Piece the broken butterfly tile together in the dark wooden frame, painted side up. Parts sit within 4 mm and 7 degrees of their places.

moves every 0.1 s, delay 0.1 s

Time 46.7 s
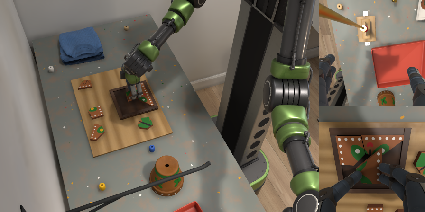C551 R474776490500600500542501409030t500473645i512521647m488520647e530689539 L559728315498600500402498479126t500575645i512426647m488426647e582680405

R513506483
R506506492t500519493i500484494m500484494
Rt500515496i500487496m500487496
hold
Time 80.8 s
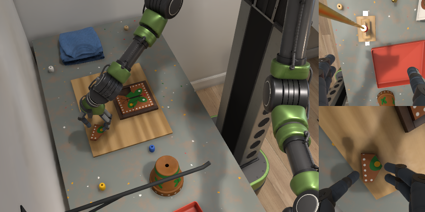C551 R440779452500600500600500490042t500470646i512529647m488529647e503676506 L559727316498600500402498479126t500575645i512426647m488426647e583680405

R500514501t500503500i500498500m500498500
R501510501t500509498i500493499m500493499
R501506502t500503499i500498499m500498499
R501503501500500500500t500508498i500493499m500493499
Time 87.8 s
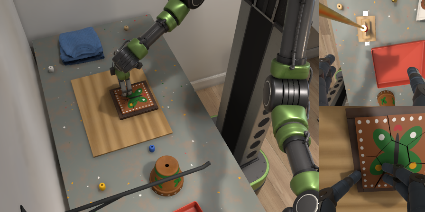C551 R462781501500600499538499408037t500472646i512526646m488526647e527688538 L559727316498600500402498479126t500575645i512426647m488426647e582680405

R504492500499499501500t500492500i500509500m500509500
R511487499497499504500t500484500i500517500m500517500
R523479496493498508500t500476500i500524500m500524500
R536470494489498512500t500475500i500525500m500525500
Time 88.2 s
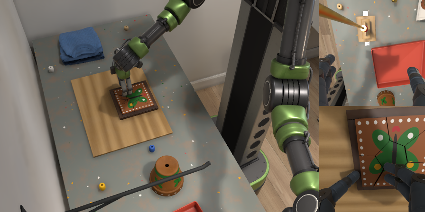C551 R463779501498600498539499408050t500466646i512533647m488533647e529689539 L559728316498600500402498479126t500575645i512426647m488426647e582680405

R545463491486497515500
R549459490484497517500
R550458489483496518500
R550458489483496518500
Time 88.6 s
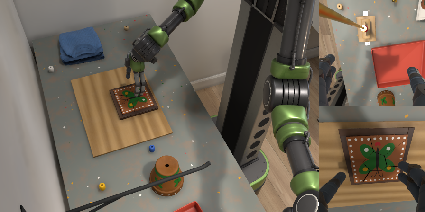C551 R475768497483597485542493409098t500442646i512556647m488557647e543688555 L559727316498600500402498479126t500575645i512426647m488426647e582680405

R549460489484496517500
R546462490485497516500
R539468492488497514500
R529476494490498510500
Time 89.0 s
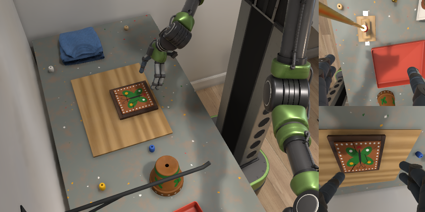C551 R491755493465588468548487413099t500441646i512557647m488558647e543683575 L559727316498600500402498479126t500575645i512426647m488426647e582680405

R519485496494499507500
R510492498
hold
hold
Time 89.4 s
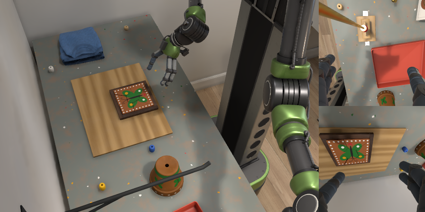C551 R498748491457581460550485415099t500441646i512557647m488558647e535681582 L559727316498600500402498479126t500575645i512426647m488426647e582680405

hold
hold
hold
hold
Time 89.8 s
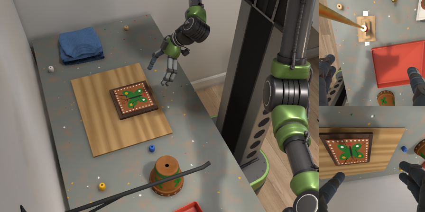C551 R498748491457581460550485415099t500441646i512557647m488558647e535681582 L559727316498600500402498479126t500575645i512426647m488426647e582680405

hold
hold
hold
hold
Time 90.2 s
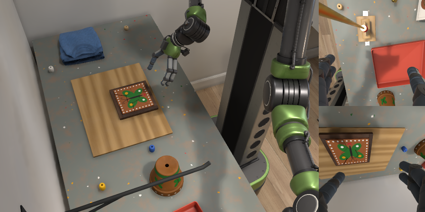C551 R498748491457581460550485415099t500441646i512557647m488558647e535681582 L559727316498600500402498479126t500575645i512426647m488426647e582680405

done
